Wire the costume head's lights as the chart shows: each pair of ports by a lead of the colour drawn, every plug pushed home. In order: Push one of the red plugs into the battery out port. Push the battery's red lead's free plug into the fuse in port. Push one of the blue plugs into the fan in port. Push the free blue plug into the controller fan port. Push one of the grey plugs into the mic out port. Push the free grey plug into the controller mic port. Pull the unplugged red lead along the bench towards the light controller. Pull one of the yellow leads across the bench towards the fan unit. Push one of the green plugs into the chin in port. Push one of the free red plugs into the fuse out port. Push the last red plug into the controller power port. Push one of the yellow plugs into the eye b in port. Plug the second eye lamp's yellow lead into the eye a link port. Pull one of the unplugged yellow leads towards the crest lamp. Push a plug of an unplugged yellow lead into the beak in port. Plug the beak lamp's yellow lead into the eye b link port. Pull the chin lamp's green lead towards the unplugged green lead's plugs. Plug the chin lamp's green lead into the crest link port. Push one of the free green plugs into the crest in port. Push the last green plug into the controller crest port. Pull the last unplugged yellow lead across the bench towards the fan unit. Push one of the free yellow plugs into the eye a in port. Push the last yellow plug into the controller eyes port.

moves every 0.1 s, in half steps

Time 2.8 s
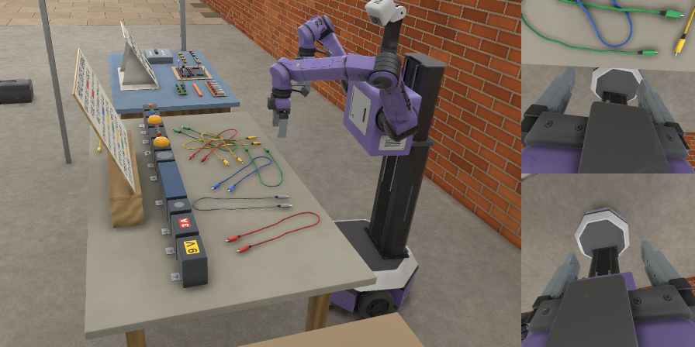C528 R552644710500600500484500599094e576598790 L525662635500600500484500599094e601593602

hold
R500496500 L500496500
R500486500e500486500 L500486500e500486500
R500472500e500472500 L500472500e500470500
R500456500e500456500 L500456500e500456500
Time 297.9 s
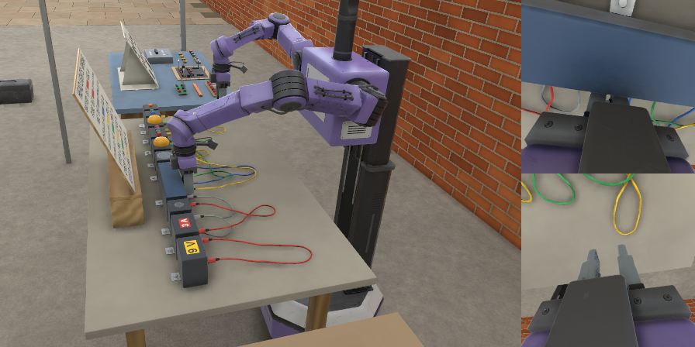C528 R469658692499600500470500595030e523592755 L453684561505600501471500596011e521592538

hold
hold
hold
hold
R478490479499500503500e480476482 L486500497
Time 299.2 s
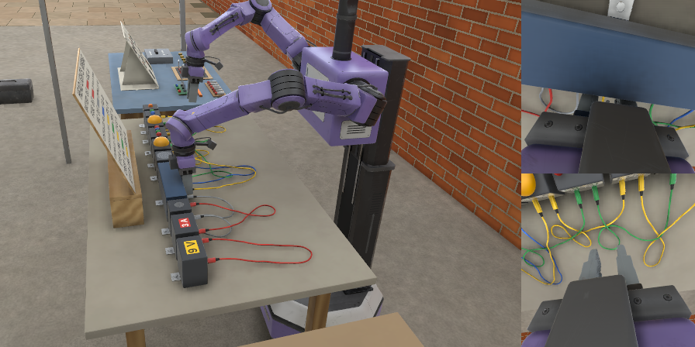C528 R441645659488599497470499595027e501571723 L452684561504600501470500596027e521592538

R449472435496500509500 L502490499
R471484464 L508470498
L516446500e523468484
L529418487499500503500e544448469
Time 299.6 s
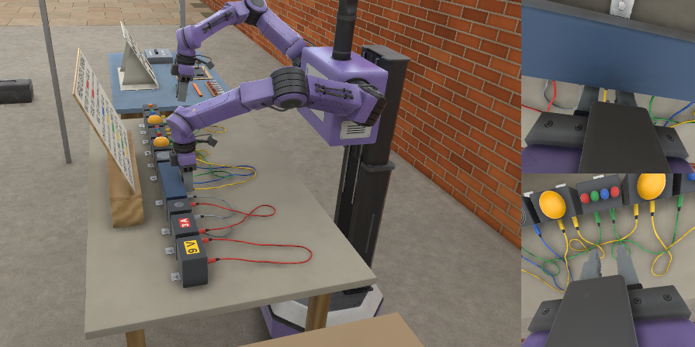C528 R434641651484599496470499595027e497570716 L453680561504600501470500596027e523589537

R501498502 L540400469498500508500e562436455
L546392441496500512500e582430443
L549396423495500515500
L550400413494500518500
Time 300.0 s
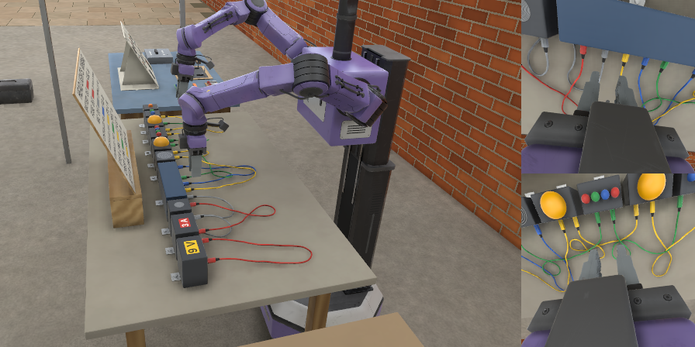C528 R434641651484599495470499595027e497570716 L460662553497600499470500596027e536577528

L549404412494500518500
L546410418495500515500e602476448
L541420426494500513500
L531438444496500509500
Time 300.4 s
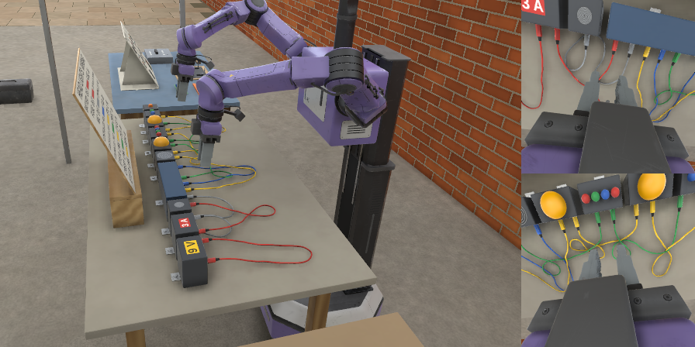C528 R435641651484599495470499595027e497571716 L468646538486599496470500596027e554572518

L522458459497500507500
L513478478
hold
L501498497
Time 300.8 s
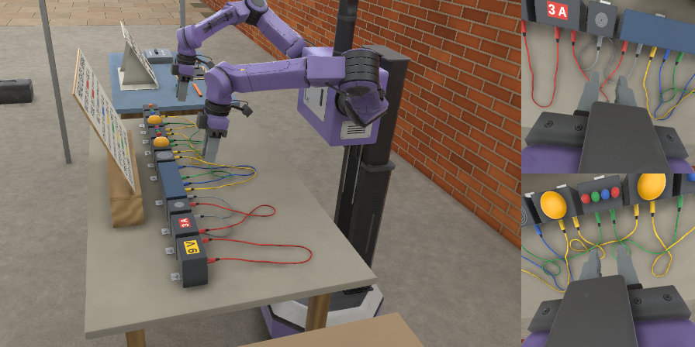C528 R434641651484599496470499595027e497571716 L471641533483598495471500596027e560571516

hold
hold
hold
hold
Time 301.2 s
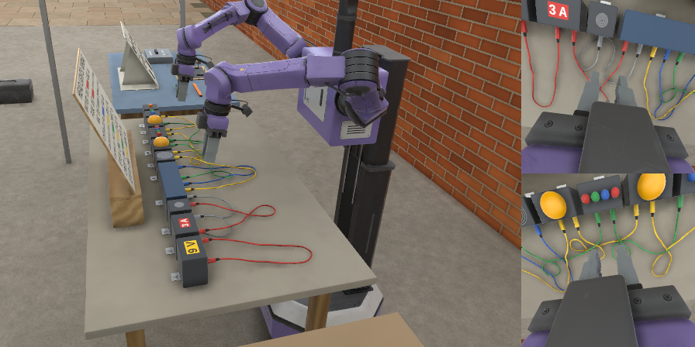C528 R434641651484599496470499595027e497571716 L471641533484599495470500596027e560571516

hold
hold
hold
hold
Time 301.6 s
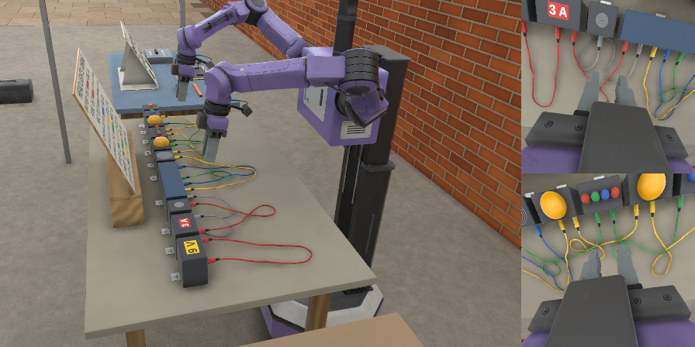C528 R434641651484599496470499595027e497571716 L471641533484599495470500596027e560571516

hold
hold
hold
hold
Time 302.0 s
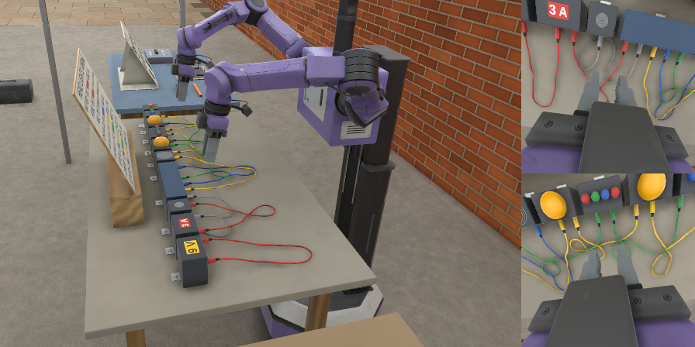C528 R434641651484599496470499595027e497571716 L471641533484599495470500596027e560571516

done
